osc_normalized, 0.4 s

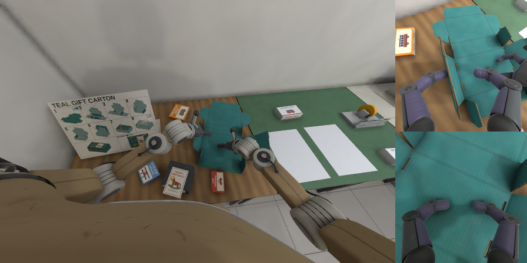R 486 -53 4, 51 25 -82, 44 -90 -1, 40, tips 0 -29 130, 0 28 130. L 464 93 121, 65 -23 -73, -21 -97 12, 46, tips 0 30 130, 0 -32 130. Base. Head 14 55. Camera 83 18 658, 56 14 -82, 24 -97 0

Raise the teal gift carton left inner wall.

[0.002, -0.002, -0.001, 0.000, 0.000, 0.000, 0.11, 0.000, 0.000, 0.000, 0.000, 0.007, 0.002, 0.012, -0.233, 0.072, 0.015, -0.084, 0.005, 0.33, 0.000, 0.000, 0.000, 0.000, 0.000, 0.000, 0.000, 0.000, 0.000, 0.000, 0.000]
